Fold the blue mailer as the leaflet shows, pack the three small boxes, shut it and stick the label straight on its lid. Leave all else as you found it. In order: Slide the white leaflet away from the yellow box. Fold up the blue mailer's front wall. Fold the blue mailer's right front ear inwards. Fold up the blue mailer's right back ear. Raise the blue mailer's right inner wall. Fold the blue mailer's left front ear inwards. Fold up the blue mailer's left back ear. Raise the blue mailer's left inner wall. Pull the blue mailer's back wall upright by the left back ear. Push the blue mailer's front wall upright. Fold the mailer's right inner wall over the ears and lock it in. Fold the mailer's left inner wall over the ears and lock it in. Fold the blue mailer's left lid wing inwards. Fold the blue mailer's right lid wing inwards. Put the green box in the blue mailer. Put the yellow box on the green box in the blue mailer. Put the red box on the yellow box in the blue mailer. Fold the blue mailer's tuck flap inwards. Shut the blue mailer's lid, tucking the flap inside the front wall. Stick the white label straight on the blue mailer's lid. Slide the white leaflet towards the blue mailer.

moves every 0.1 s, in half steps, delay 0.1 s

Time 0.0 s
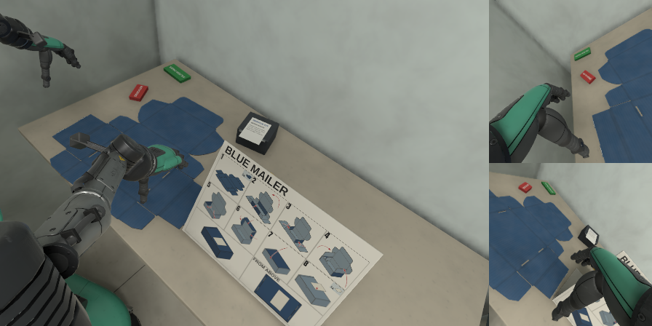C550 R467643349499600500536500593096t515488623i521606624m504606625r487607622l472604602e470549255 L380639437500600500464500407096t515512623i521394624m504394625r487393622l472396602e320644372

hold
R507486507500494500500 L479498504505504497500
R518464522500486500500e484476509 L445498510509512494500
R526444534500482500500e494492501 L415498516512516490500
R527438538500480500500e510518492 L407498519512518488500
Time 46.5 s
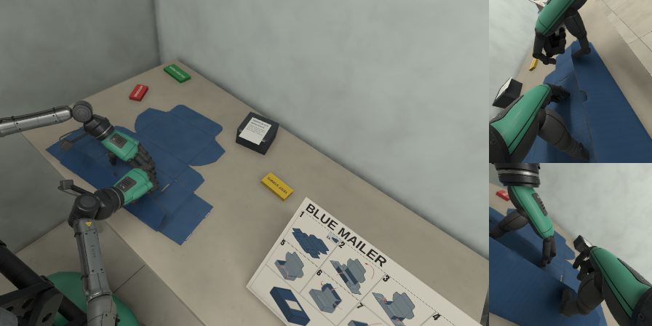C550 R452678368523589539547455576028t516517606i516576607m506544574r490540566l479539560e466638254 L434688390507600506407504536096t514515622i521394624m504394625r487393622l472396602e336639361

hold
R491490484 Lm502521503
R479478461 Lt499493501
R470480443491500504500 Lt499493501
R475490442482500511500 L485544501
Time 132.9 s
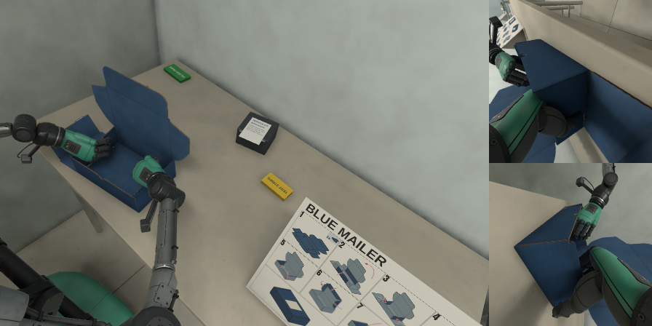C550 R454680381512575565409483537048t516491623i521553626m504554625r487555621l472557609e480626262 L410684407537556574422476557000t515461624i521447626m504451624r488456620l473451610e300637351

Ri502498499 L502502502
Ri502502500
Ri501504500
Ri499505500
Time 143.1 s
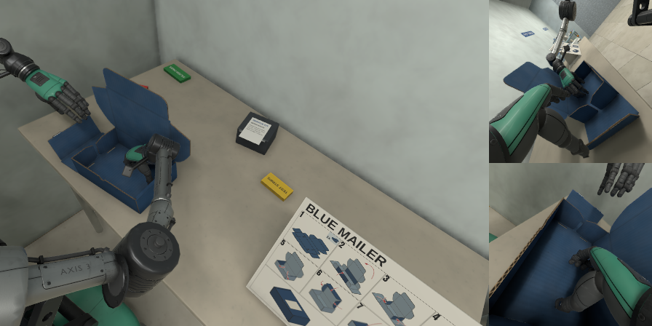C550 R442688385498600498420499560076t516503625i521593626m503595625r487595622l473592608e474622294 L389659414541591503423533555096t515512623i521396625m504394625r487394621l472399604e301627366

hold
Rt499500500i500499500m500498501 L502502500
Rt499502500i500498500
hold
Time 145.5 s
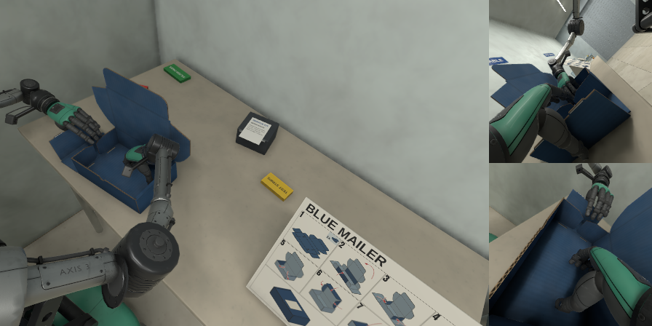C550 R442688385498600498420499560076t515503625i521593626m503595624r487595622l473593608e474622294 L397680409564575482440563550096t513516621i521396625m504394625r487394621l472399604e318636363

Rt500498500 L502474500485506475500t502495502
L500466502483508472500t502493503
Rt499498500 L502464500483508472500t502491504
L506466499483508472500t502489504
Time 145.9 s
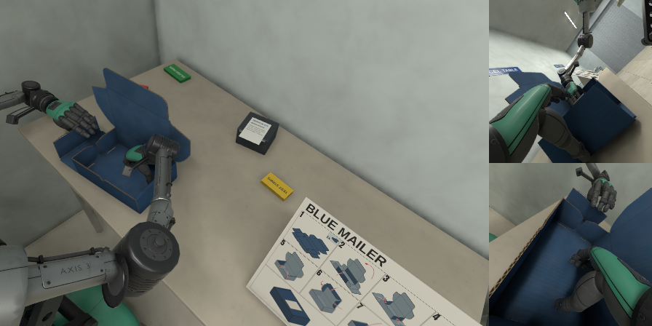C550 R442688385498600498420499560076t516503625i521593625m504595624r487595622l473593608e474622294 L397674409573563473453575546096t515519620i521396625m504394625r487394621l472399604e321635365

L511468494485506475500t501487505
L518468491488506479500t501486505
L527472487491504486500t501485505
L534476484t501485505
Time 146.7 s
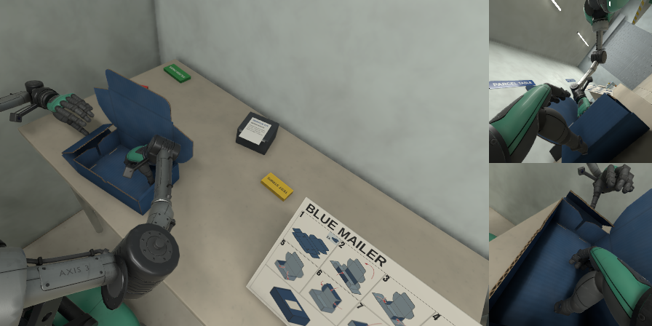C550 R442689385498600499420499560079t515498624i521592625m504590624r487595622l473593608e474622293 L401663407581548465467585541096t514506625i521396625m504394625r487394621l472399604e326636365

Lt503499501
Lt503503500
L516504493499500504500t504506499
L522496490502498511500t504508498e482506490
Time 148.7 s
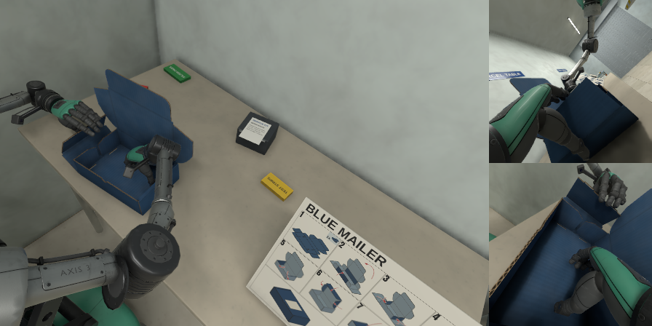C550 R442689385498600499420499560079t515498624i521593625m504590624r487595622l473593608e474622293 L405668404576558470458579545096t515514622i521396625m504394625r487394621l473399604e323637363

L525482488488504479500t500496501
L534490484495502493500
L527498485
L516500493
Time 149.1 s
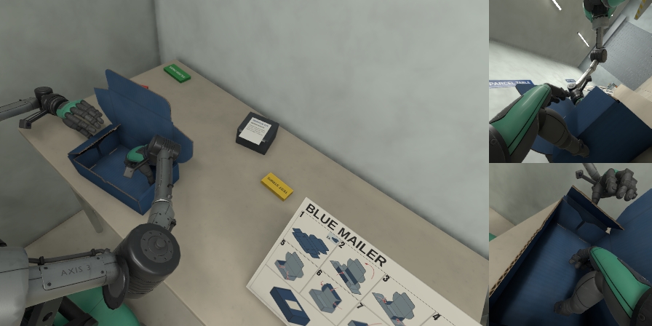C550 R442689385498600499420499560079t515498624i521593625m504590624r487595622l473593608e474622293 L410664401581548465468585541096t515511623i521396625m504394625r487394621l473399604e329638362

hold
hold
Lt501499501
Li500498499m500507500r500505500l499505503
Li500502501m500515501r500514503l496506503
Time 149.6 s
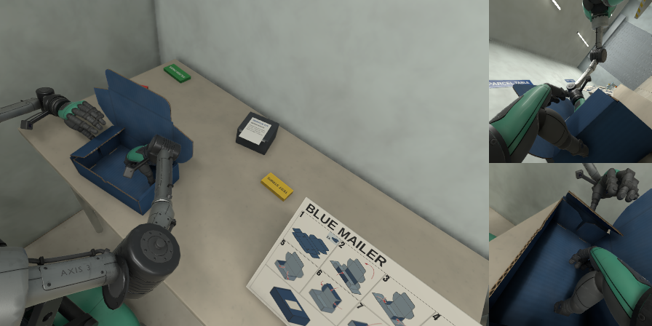C550 R442689385498600499420499560079t515498624i521593625m504590624r487595622l473593608e474622293 L410664401581547465468585541096t514511623i521396625m504394625r487394621l473399604e329638362

Li501514504m499515501r498515502l497513505
Li503515504m498508503r496515501l497513504
Li502515503m498507503r497515500l498513503
Li500515502m499508502r499512501l498510502
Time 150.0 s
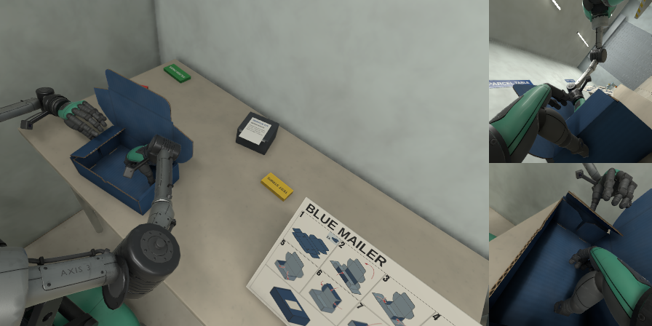C550 R442689385498600499420499560079t515498624i521593625m504590624r487595622l473593608e474622293 L410664401581547465468585541086t515511623i523410628m503410628r484413623l470419611e329638362

Li499515501m500511501r501510501l497506501
Li499515500m501511500r502510500l497503500
Li499515499m501511500r502511499l498503500
Li499511499m501511499r501511499l500504500
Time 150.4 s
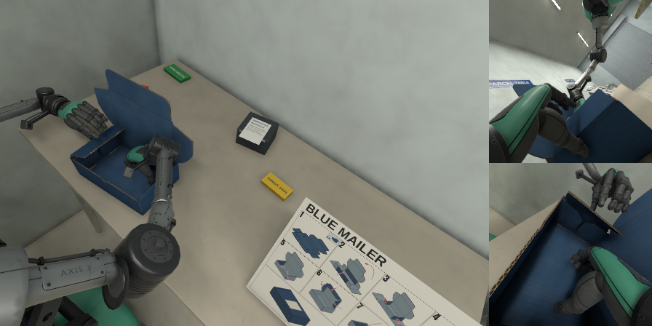C550 R442689385498600499420499560079t515498624i521593625m504590624r487595622l473593608e474622293 L410664401581547465468585541070t515511623i523429629m503423629r485427624l467428613e329638362

Li499508499m501511499r501510499l502506500
Li500503499m501511497r501510499
Li500500499m500511498r501509498
Li500497500m500510497l501502499
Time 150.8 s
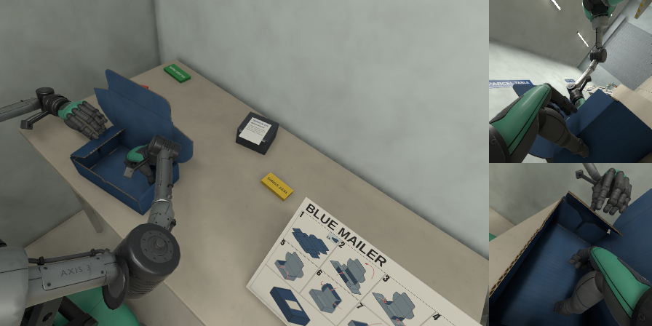C550 R442689385498600499420499560079t515498624i521593625m504590624r487595622l473593608e474622293 L410664401581547465468585541056t515511623i521441628m504439627r487443622l468434613e329638362

L506504501501498504500i500494501e488500500
L511506498506496511500l501502499
L515506495511496518500m500501500l502504499
L515506495512496521500l502505499
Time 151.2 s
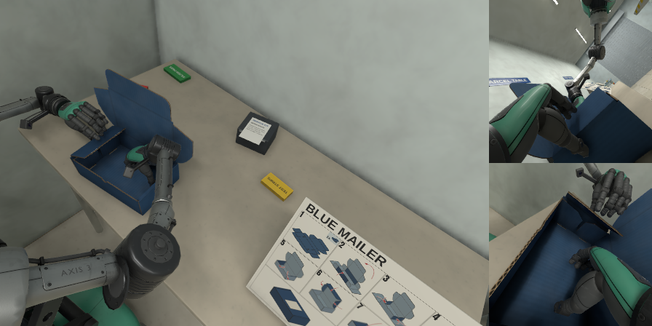C550 R442689385498600499420499560079t515498624i521593625m504590624r487595622l473593608e474622293 L412665400578555468461581544054t515511623i521438628m504445625r487445621l470437611e325639361

L515508495514494523500l502504499
L515510495513492525500l502503499
L518512493515492527500i501496500l501502499
L519514496517494530500i501494501
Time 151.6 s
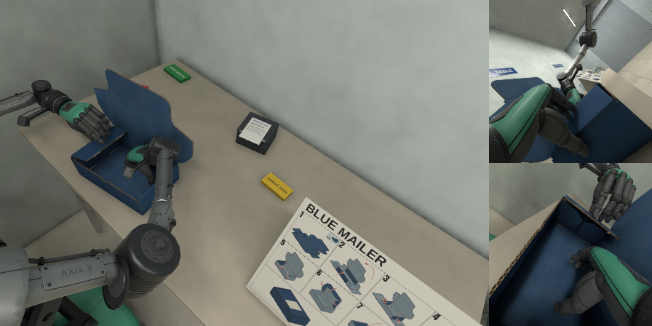C550 R442689385498600499420499560079t515498624i521593625m504590624r487595622l473593608e474622293 L414667399569568477447570548054t515511623i521437628m504446625r487445621l472442610e322639360

L519516496517494530500l500501499
L517516497517492530500
L515518499519492530500i500502499
L513520498519492530500m501500500
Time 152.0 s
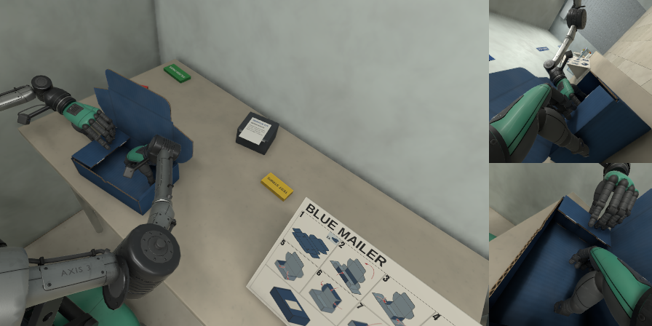C550 R442689385498600499420499560079t515498624i521593625m504590624r487595622l473593608e474622293 L417670398552585491430548553056t515511623i522434629m504446625r487445621l472443609e318638361

L510524502519492528500
L508526502522494521500i500497501m501499501
L506530503528494512500i500495501m500499501
L501534504532494502500i500497500m499499501
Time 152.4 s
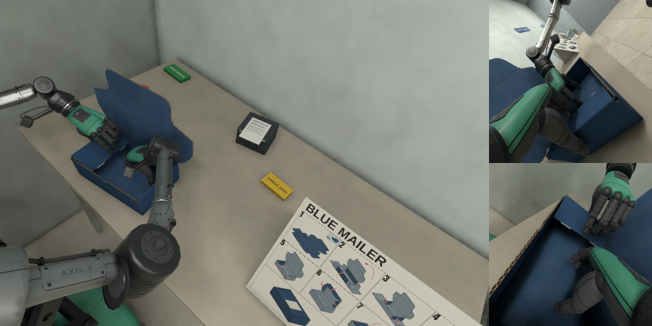C550 R442689385498600499420499560079t515498624i521593625m504590624r487595622l473593608e474622293 L418675399539592508422528555055t515511624i522436629m505445626r487445621l472443609e316637362

L499528504527496499500i500502499m498500500
L499516504i500504499m498501499
Li499507498m499503498
L501504504500500500500i499511497m501504497
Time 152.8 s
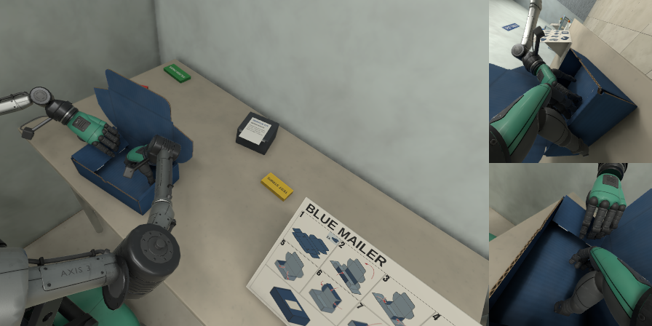C550 R442689385498600499420499560079t515498624i521593625m504590624r487595622l473593608e474622293 L417678400539590519421522557054t515510624i522438628m502445626r487445621l472443609e313638359

Lm502505497
Lt501499500
L499504506502500498500i500506498m502503500
L494508509514500492500m502501502
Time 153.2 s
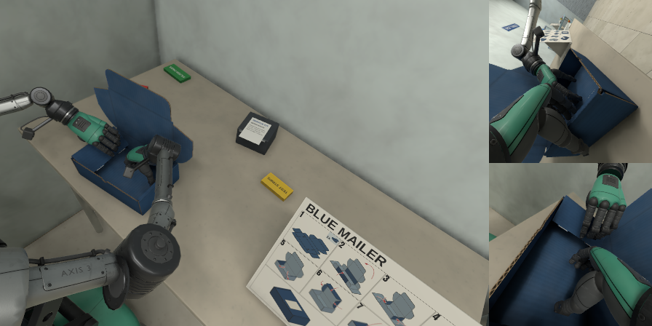C550 R442689385498600499420499560079t515498624i521593625m504590624r487595622l473593608e474622293 L418678400540590520421522557050t516510624i521442627m505448624r487445621l472443609e313638359

L489512512527500487500i499507498m501500502
L487514516534498484500m498497501
L488512518534498482500m498496499
L493510515525498487500m498498499
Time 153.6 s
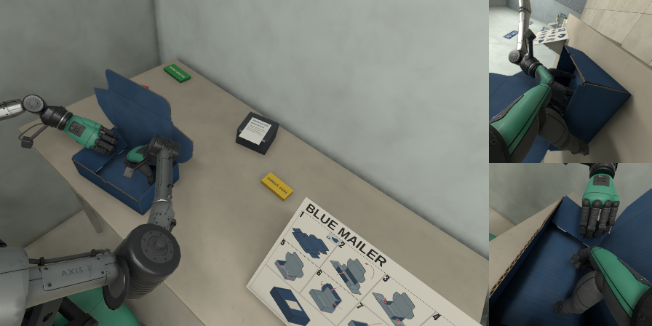C550 R442689385498600499420499560079t515498624i521593625m504590624r487595622l473593608e474622293 L416680402547581535422519560049t516509624i521444626m504446626r487445621l472443609e309639355

hold
Lm500502500
hold
R502502502500500500500 L502502502
hold
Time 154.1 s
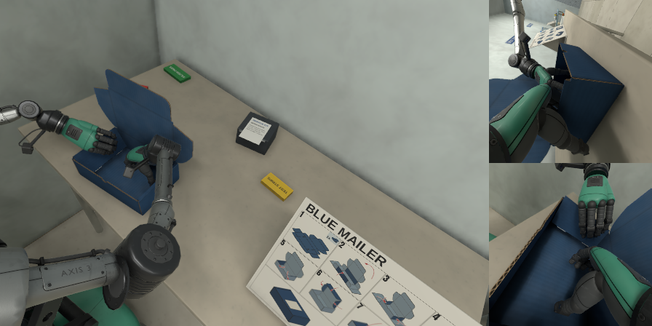C550 R442689385498600499420499560079t515498624i521593625m504590624r487595622l473593608e474622293 L416680403550575542423517561049t516509624i521445626m504446625r487445621l472443609e306640352

hold
hold
hold
R498510498496500499500 L495504505509498498500
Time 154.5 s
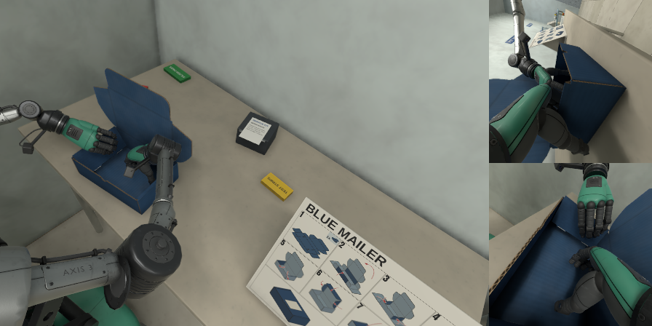C550 R443688386497600499420498560079t515500624i521593625m504593625r487595622l473593608e475622293 L416680403550576542423517561048t516509624i520447625m504446625r487445621l472443609e306640352

R499516496 L492506511520496494500
R500522492494500499500 L489508512524496492500
R500528490 L489510514524494494500
R502528490494498499500 L489512514522488502500
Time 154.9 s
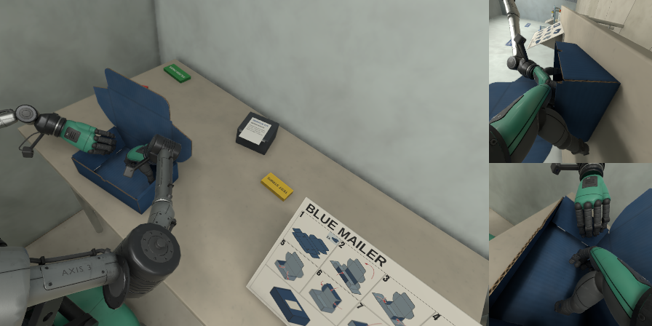C550 R442689386497600499420499560079t515499624i521593625m504593624r487595622l473593608e474622294 L415681404552569550422514561049t516509624i521445626m504446625r487445621l472443609e304640349

R502528490 L489510516518482510500
L489510516515476517500
L488510518513474519500m501501500
L488510518513474519500
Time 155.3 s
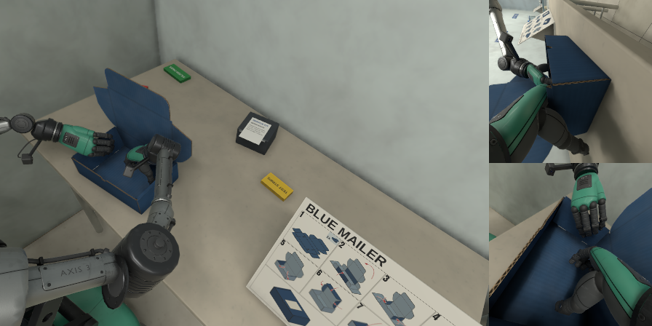C550 R442689385498600499420499560079t514500624i521593625m503594624r487595622l473593608e474622294 L412682406540564565414501552052t516509624i521441627m504444626r487445621l472443609e304642344

L486508520511474518500m501505498
L488508518508482514500m501507497
L491506515m500510495r501501500
Lm500513494r501502500
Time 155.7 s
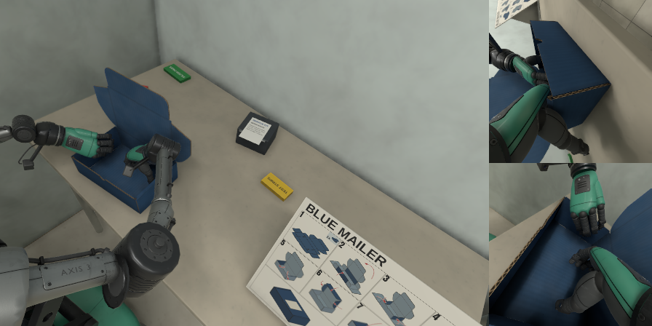C550 R442689385498600498420499560078t515502624i521593625m503596624r487595622l473593608e474622294 L410682407525564573409490540053t516510624i521441627m505442627r487444622l472443609e307645338

Lm500513493r502504499
Lr501505499
Lr501505498
L495508515500500500500r500505498
L497512518499504496500r499505497
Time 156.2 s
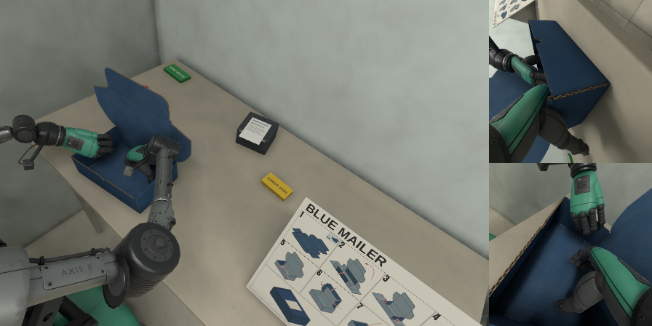C550 R442689385498600498420499560078t515502624i521593625m503596624r487595622l473593608e474622294 L410683407525564573409490540052t516510623i521442627m504444626r488445622l472443609e307645338

L496520520497504495500
L494526519
L493530517
L493536515500498502500m500497503r501495503
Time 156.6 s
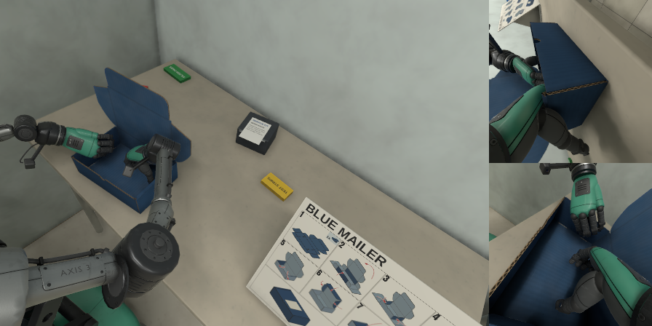C550 R442689385498600498420499560078t514502624i521593625m503596624r487595622l473593608e474622294 L411684408530564571410493544047t516510623i521447626m504448623r487448620l472443609e306644341

L491538513r502494503
L494538511500498502500m500497503r502494503
L496540511m500498502r500499500
L496540509502504498500m500500501r499502499
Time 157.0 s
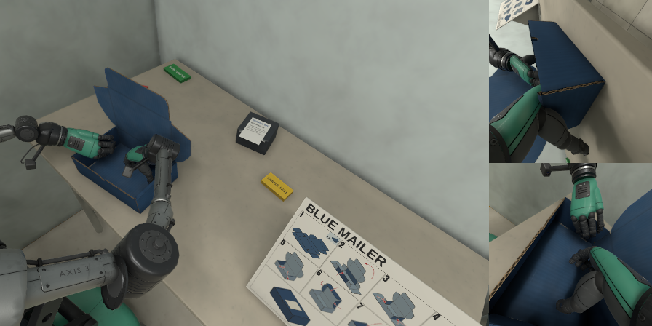C550 R442688385498600498420499560077t513502624i521593625m503596624r487595622l473593608e474622294 L411685408529565570410493543049t516509624i520446626m504444626r489442623l472443609e307644342

L498540510m500502499r499503499
hold
hold
hold
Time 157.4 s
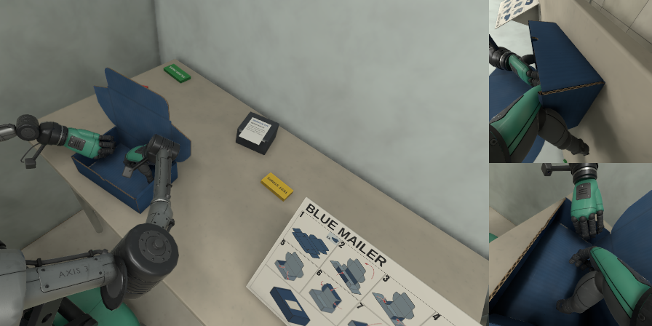C550 R442688385498600499420499560077t513502624i521593625m503596624r487595622l473593608e474622294 L411686408528567569410493544049t516510623i520446626m504445626r488444622l472443609e307644343

hold
hold
hold
hold
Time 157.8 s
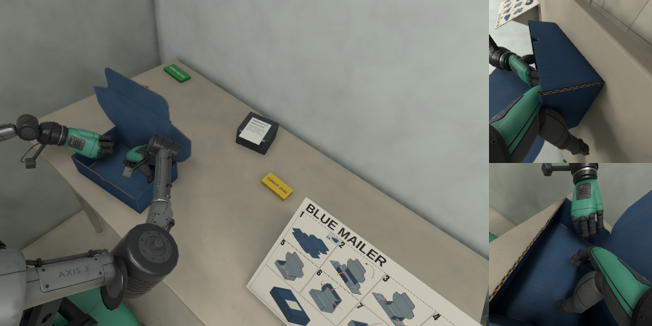C550 R442688385498600499420499560077t513502624i521593625m503596624r487595622l473593608e474622294 L411686408528567569410493544049t516510623i520446626m504445626r488444622l472443609e307644343

L500528510505506493500
L502518509504510489500
L507508507505512487500m500501499
L507500507504512489500i500505498
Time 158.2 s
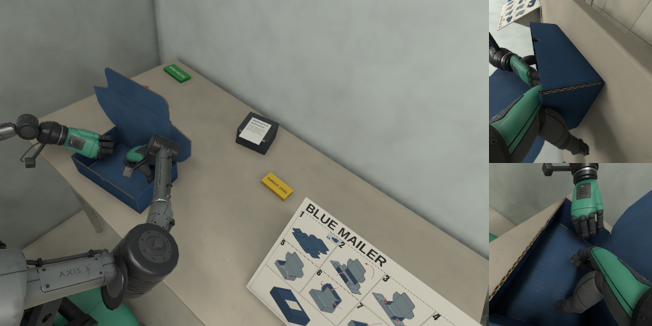C550 R442689385498600498420499560078t513502624i521593625m504596624r487595622l473593608e474622294 L412686408532567567412495546049t516510623i521447626m504445626r488444622l472443609e305643345

L504500509504508491500
Li500504499
hold
hold
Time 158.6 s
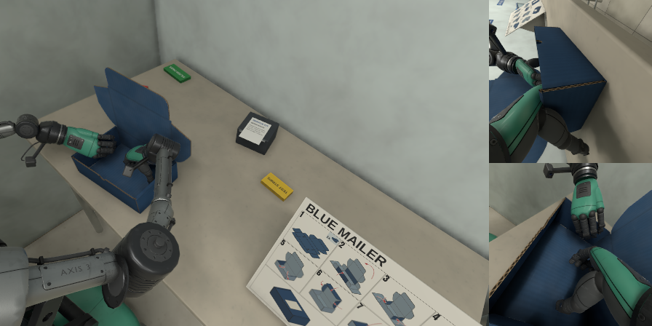C550 R442689385498600498420499560078t514502624i521593625m504595624r487595622l473593608e474622294 L412685408536565567413498549048t516510624i521448625m504446625r488444622l472443609e304642346

L500506508500504498500
hold
hold
hold
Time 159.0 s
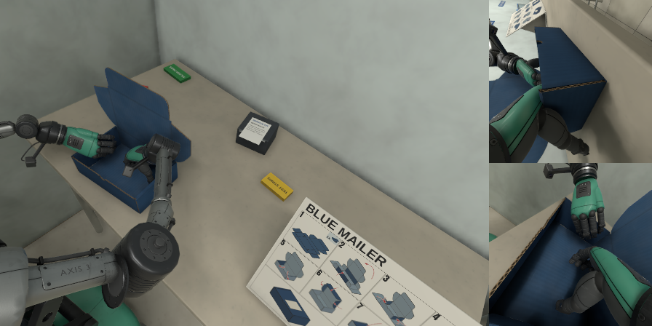C550 R442689385498600498420499560078t514502624i521593625m504595624r487595622l473593608e474622294 L413685408537565567413498549047t516510624i521448625m504446625r488444622l472443609e304641346

Li501496500m501508494r501510495
hold
Lm500508494r501508495
Lm500511492r501507495
Lm501511492r501508494
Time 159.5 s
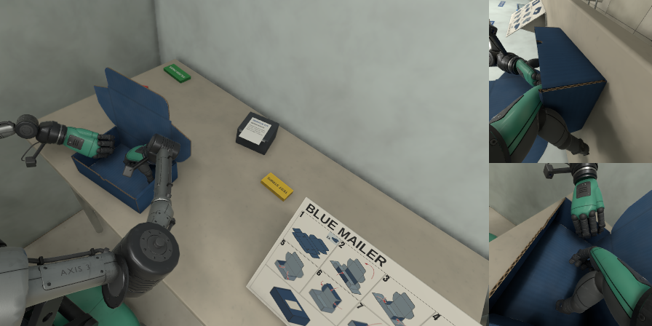C550 R442689385498600498420499560078t514502624i521593625m504595624r487595622l473593608e474622294 L413685408537565567413498549046t516510624i522445625m505451621r488452618l472443609e304641346

Lm501511491r501509493
hold
hold
Lm500503496r499504496
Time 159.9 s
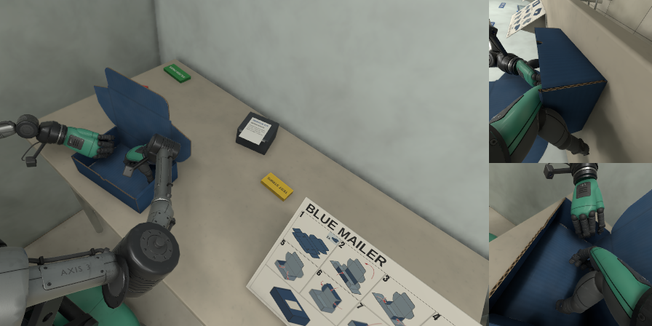C550 R442689385498600498420499560078t514502624i521593625m504595624r487595622l473593608e474622294 L413685407537565566414498550045t516510624i522445625m505455618r491455615l472443609e304641347

Lm500504495r499504496
Lm501505495r499505495
Lm500508493r500507494
Lm500510492r502510492
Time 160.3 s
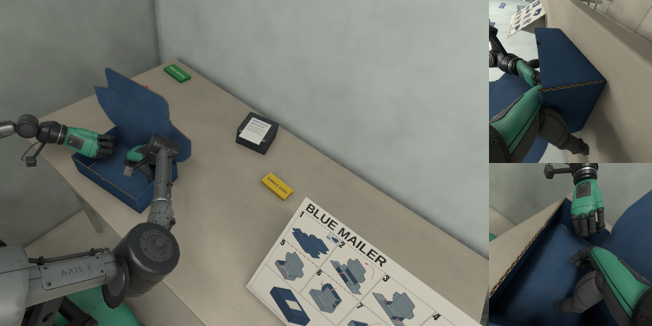C550 R442689385498600498420499560078t514502624i521593625m504595624r487595622l473593608e474622294 L413685407537565566414498550045t516510624i522445625m506454617r489455614l472443609e304641347

L498510510m501510491r503510492
L496514509
L496520509e501504494
L496526509
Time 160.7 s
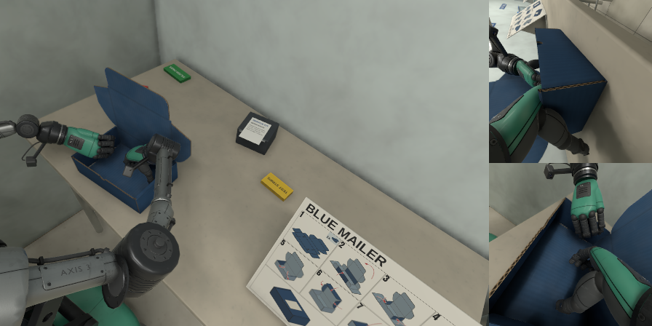C550 R442689385498600498420499560078t514502624i521593625m504595624r487595622l473593608e474622294 L413685407538565566414499551045t516510623i522445625m505455616r488456613l472443609e304641347

L494530509
L494534511m500505494r501505495
L494538511m500506493r502507494
L494540511m500508492r500508493
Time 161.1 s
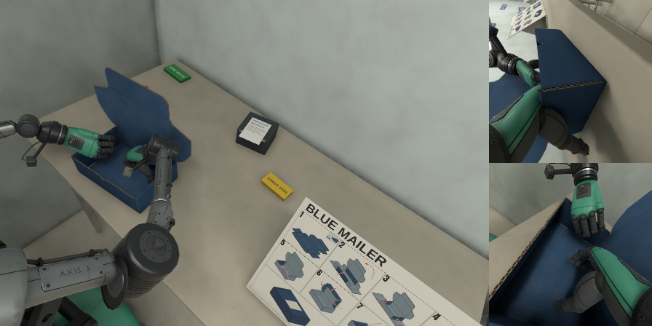C550 R442688385498600498420499560077t513502624i521593625m503596624r487595622l473593608e474622294 L413685407538566565414499551045t516510623i522445625m505455614r490456612l472443609e305642347

L494542511m500510491r500510492
Lr502510492
Lm501510491r501510492
hold
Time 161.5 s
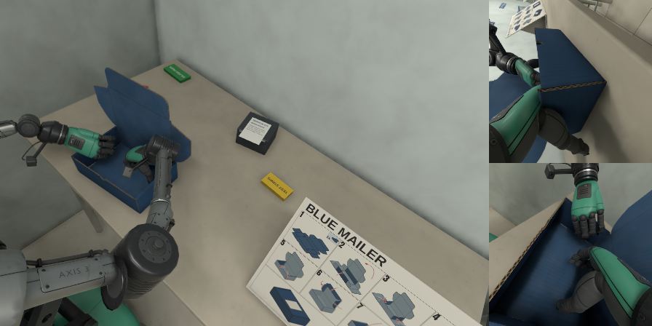C550 R442688385498600499420499560077t513503624i521593625m503596624r487595622l473593608e474622294 L413685407537567565414499551045t516510623i522445625m505456614r489456612l472443609e305642347

hold
L493528513509494498500
L491514513510490502500
L491502515512486502500
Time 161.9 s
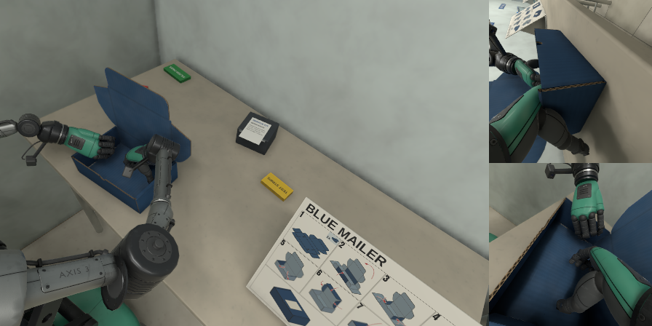C550 R442688385498600498420499560077t513502624i521593625m503596624r487595622l473593608e474622294 L413685407536567565414498551045t516510623i522445625m505455614r489456612l472443609e306642347

L491490517512484502500m500506497r501506495
L491488517508488500500m500509495r501509492
L492490519505494495500m500509495r501510492
L493494517502500492500m500510493
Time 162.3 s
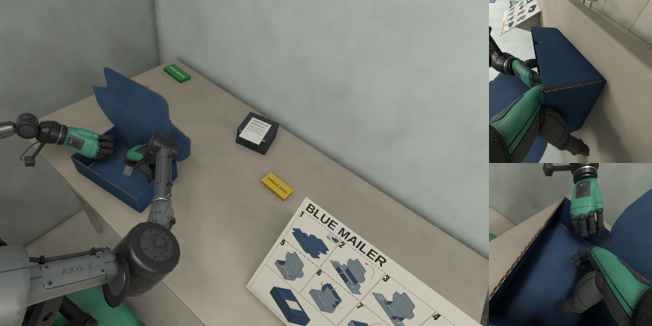C550 R442688386498600498420499559077t513503624i521593625m504596624r487595622l473593608e474622294 L412685408533566568413494548047t516511623i522445625m505453616r489454613l472443609e305643345

L493496517500502492500m500510491r501510492
L493506515m501510491r501510492
L493516513
L493524513
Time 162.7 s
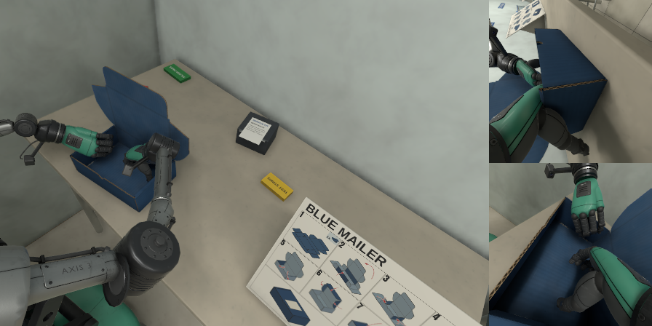C550 R442688386498600498420500559076t513506625i521593625m504599624r487595622l473593608e474622294 L412684408537565567414498550045t516510623i522445625m505455614r489456611l472443609e303641347

L494532511m500507496r501508495
L494536511m500509495r501509493
L494540511502496500500
L496544511m500509493r501510492
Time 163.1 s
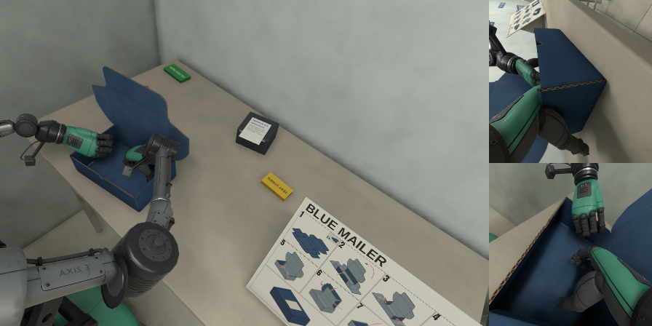C550 R442688385498600498420500560077t513505624i521593625m503600624r487595622l473593608e474622294 L412685408537565566414498550045t516510623i522445625m505455614r489456611l472443609e304641347

L496546511504496501500r501510492
Lm501510492
L496546511
hold
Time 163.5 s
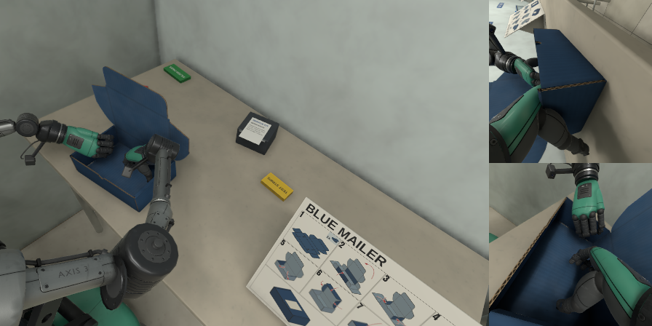C550 R442688385498600498420499560079t513503624i521593625m503600624r487595622l473593608e474622294 L412685408537566566414497551045t516510623i522445625m505456614r489456610l472443609e305641348

hold
hold
hold
L496534509505494495500
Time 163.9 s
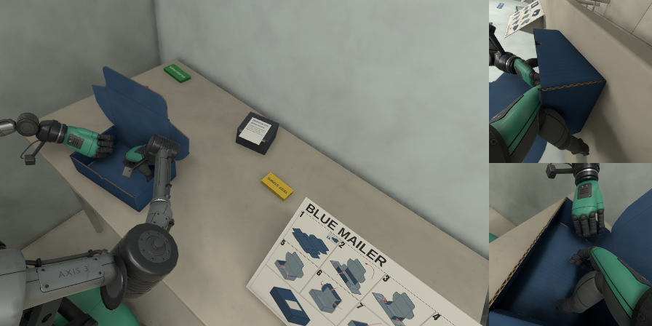C550 R442688385498600498420499560079t513503624i521593625m503600624r487595622l473593608e474622294 L412685408537566565414497551045t516510623i522445625m505456614r489457610l472443609e305641348

L497522507503496494500
L499514506503498493500
L499506506505500493500
L499502506503500493500
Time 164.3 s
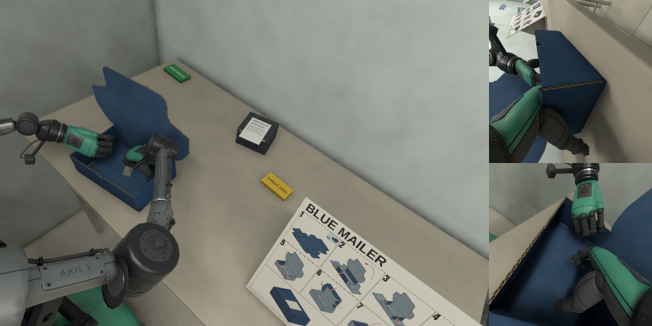C550 R442689385498600498420499560079t514502624i521593625m504599624r487595622l473593608e474622294 L412685408538567564415499552044t516510623i522445625m505457613r489458610l472443609e304640349

L498500508503500493500m500502498r500502499
L497498507503500493500m500502498r500503498
L497498507502500492500m500502497r501504497
Lm500503496r501506496
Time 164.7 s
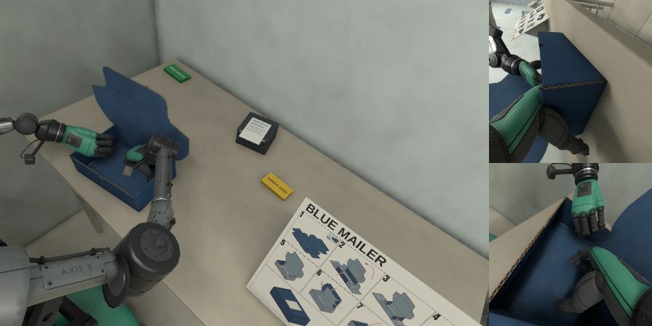C550 R442689385498600498420499560079t515502624i521593625m504599624r487595622l473593608e474622294 L412685408541566563416501554044t516510623i522445625m505458613r489458610l472443609e302640349

L497502507501502496500m500504496r500507494
Lm500504496r500508493e499500496
hold
hold
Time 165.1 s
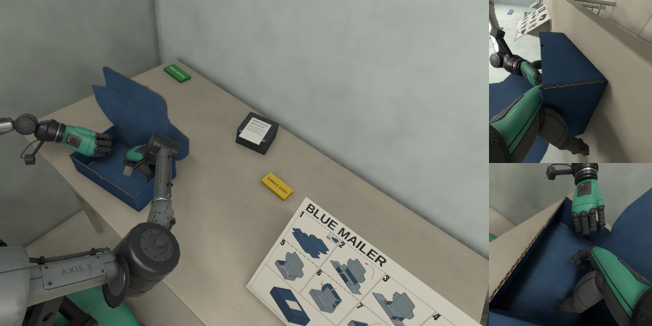C550 R442689385498600498420499560079t515502624i521593625m504599624r487595622l473593608e474622294 L413684408542565563416503554043t516510623i522445625m505458611r490459609l472443609e302639349

hold
L495508507
L495516507
L495524507
L495530507
